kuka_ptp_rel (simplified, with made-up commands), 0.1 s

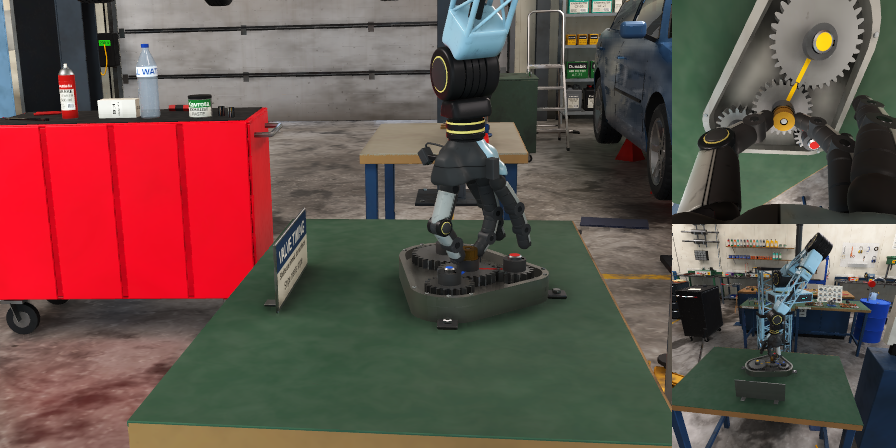R joints -3 60 -39 121 78 32 73, 492 -277 81, -5 -2 -100, -98 -17 5, 22, tips 0 -24 175, 30 98 176, 0 21 177, -30 95 176. Torso joints 740. Camera 1228 838 446, -40 -88 -24, -91 42 -3

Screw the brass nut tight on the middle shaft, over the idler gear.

PTP_REL {A1 -0.28, A2 0.41, A3 -0.63, A4 -0.15, A5 0.31, A6 1.11, A7 8.27}
GRIP(7.0)
